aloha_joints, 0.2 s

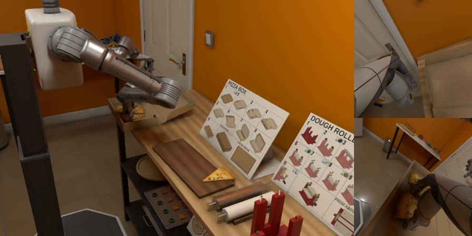R joints 56 26 -100 115 25 -42 36, 372 118 25, 0 3 -100, 9 100 3, 81, tips 10 -1 133, 26 97 135, 7 97 135, -10 43 70. L joints 16 59 -35 124 22 -70 75, 580 328 146, 8 -16 -98, -96 -26 -4, 0, tips 22 -47 87, 18 -52 135, 7 -48 81, -11 -43 71. Torso joints 892. Base. Camera -99 -1467 810, 39 81 -44, 90 -43 0
[0.274, 1.026, -0.608, 2.164, 0.392, -1.223, 1.307, 0.00, 0.022, -0.047, 0.087, 0.018, -0.052, 0.135, 0.007, -0.048, 0.081, -0.011, -0.043, 0.071, 0.969, 0.455, -1.738, 2.008, 0.438, -0.730, 0.632, 0.78, 0.010, -0.001, 0.133, 0.026, 0.097, 0.135, 0.007, 0.097, 0.135, -0.010, 0.043, 0.070, 0.892, 0.000, 0.000, 0.000]

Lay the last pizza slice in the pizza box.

[0.274, 1.026, -0.608, 2.164, 0.392, -1.223, 1.307, 0.00, 0.023, -0.048, 0.086, 0.018, -0.052, 0.135, 0.006, -0.047, 0.080, -0.011, -0.043, 0.071, 1.010, 0.471, -1.719, 2.067, 0.471, -0.765, 0.648, 0.75, 0.011, 0.003, 0.133, 0.026, 0.097, 0.135, 0.007, 0.097, 0.135, -0.010, 0.044, 0.071, 0.892, 0.000, 0.000, 0.000]
